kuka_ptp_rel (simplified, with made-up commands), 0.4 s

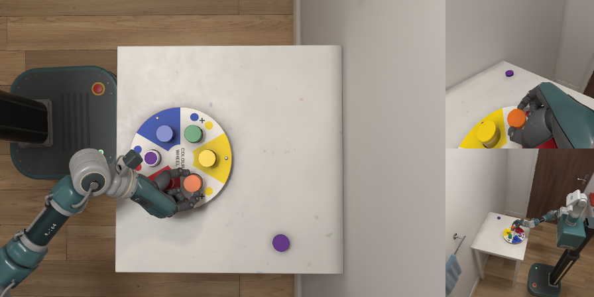R joints 3 44 -32 126 -12 -79 128, 492 -212 64, 62 28 -74, 41 -91 -1, 20, tips 15 22 124, 15 71 125, 6 44 67, -10 42 59, -21 40 54. Torso joints 695. Camera 589 -172 1052, -2 3 -100, 100 -4 -3

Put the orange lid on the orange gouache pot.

PTP_REL {A1 -0.50, A2 -0.35, A3 -0.22, A4 -0.87, A5 -0.80, A6 0.92, A7 0.40}
GRIP(5.3)
